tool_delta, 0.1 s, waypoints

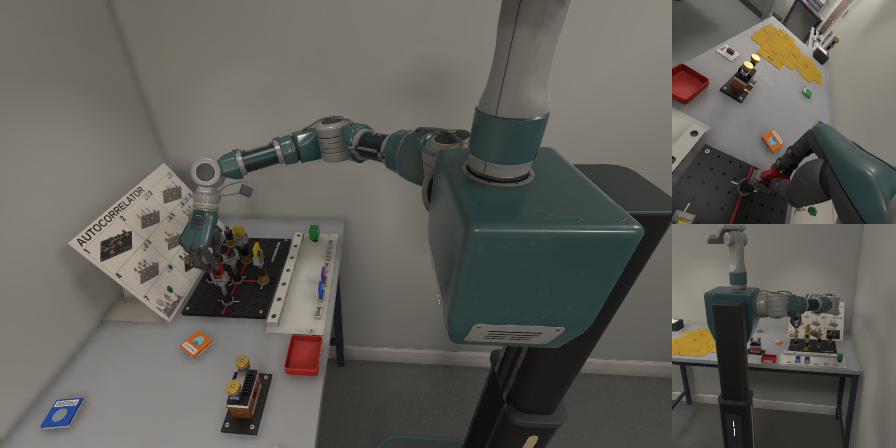R -332 550 638, 0 100 3, -23 3 -97, 3, tips 16 34 125, 24 52 126, 6 54 125, -10 43 56, -22 42 51. Base. Camera 698, -3 57 82, 100 5 0

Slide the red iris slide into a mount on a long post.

R500501507500500500497t505515496i499495498m500495497r500500500l501500501 B500500500
